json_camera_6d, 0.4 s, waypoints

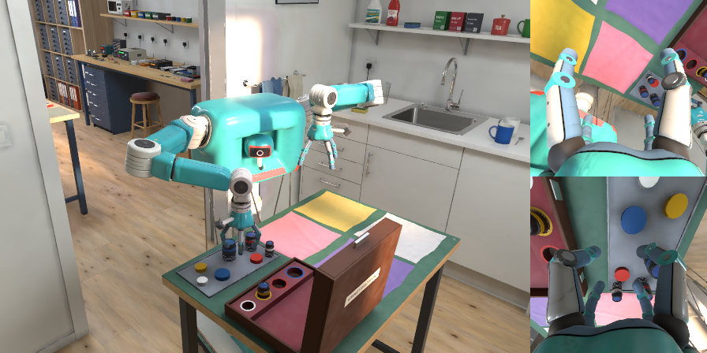R -76 210 1326, -3 91 41, -6 -41 91, 67, tips 0 -40 123, 40 0 123, 0 40 123, -40 0 123. L 178 -60 1441, -3 91 41, 51 36 -78, 126, tips 0 73 123, 73 0 123, 0 -73 123, -73 0 123. Base. Camera 847, 2 -91 -41
{"right": {"position": [-0.076, 0.210, 1.326], "rotation": [-0.998, -0.005, -0.063, -0.055, -0.414, 0.909], "gripper": 0.067, "thumb": [0.000, -0.040, 0.123], "index": [0.040, 0.000, 0.123], "middle": [0.000, 0.040, 0.123], "ring": [-0.040, 0.000, 0.123]}, "left": {"position": [0.178, -0.060, 1.441], "rotation": [0.859, -0.187, 0.477, 0.512, 0.364, -0.778], "gripper": 0.126, "thumb": [0.000, 0.073, 0.123], "index": [0.073, 0.000, 0.123], "middle": [0.000, -0.073, 0.123], "ring": [-0.073, 0.000, 0.123]}, "base": [0.000, 0.000, 0.000]}

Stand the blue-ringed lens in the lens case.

{"right": {"position": [-0.106, 0.193, 1.381], "rotation": [-0.998, -0.004, -0.063, -0.056, -0.411, 0.910], "gripper": 0.067, "thumb": [0.000, -0.040, 0.123], "index": [0.040, 0.000, 0.123], "middle": [0.000, 0.041, 0.123], "ring": [-0.040, 0.000, 0.123]}, "left": {"position": [0.179, -0.059, 1.442], "rotation": [0.861, -0.187, 0.473, 0.508, 0.368, -0.779], "gripper": 0.126, "thumb": [0.000, 0.073, 0.123], "index": [0.073, 0.000, 0.123], "middle": [0.000, -0.073, 0.123], "ring": [-0.073, 0.000, 0.123]}, "base": [0.000, 0.000, 0.001]}
